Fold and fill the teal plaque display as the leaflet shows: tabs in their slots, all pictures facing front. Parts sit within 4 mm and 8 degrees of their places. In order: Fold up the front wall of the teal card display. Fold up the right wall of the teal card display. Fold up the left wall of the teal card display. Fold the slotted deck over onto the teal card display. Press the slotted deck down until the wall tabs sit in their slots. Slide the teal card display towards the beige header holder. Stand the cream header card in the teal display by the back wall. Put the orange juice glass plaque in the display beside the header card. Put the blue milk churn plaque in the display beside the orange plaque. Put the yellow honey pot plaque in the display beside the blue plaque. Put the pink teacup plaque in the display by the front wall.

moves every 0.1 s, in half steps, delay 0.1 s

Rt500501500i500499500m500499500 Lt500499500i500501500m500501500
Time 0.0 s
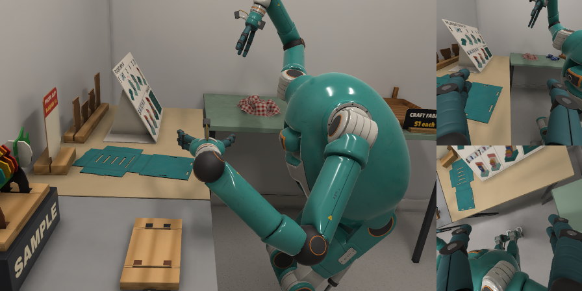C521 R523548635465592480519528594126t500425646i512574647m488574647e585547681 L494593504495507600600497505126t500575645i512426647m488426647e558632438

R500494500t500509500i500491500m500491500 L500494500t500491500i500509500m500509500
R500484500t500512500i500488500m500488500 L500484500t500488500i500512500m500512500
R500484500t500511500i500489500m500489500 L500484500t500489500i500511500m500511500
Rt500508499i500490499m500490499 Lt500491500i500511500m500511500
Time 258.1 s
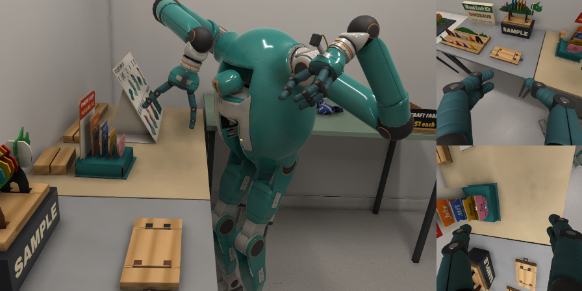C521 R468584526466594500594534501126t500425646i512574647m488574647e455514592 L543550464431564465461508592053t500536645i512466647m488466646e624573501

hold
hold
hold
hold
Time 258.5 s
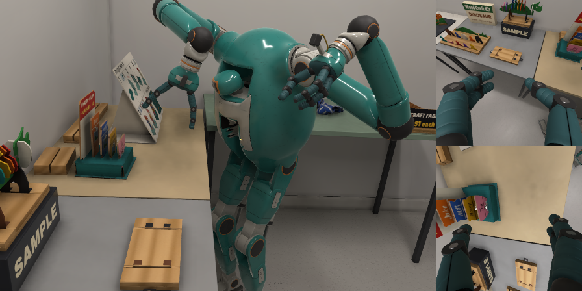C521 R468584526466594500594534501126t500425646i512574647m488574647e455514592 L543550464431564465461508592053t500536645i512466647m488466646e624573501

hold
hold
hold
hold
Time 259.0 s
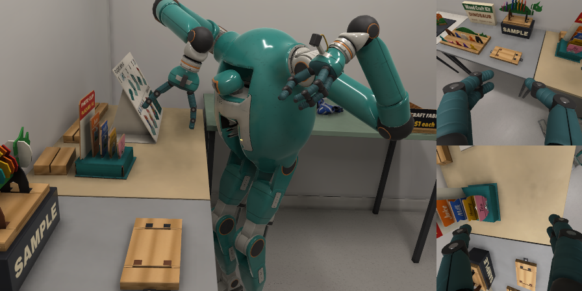C521 R468584526466594500594534501126t500425646i512574647m488574647e455514592 L543550464431564465461508592053t500536645i512466647m488466646e624573501

done
